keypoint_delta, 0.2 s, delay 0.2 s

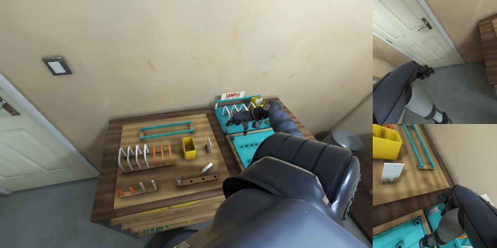R 268 635 523, 0 100 -1, -78 0 62, 60, tips 15 -5 125, 15 97 126, 6 43 74, -10 40 66, -21 39 60. L -464 329 -31, 0 100 0, 66 0 -75, 96, tips 15 12 123, 21 -106 124, 4 -106 125, -13 -107 122, -28 -104 102. Base. Head -41 49. Camera 759, 0 75 66, 100 0 0

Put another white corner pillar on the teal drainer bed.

R452475477452499494498496465t501521483i501481482m500500500r500500500l500500500 L500500500 B500500500
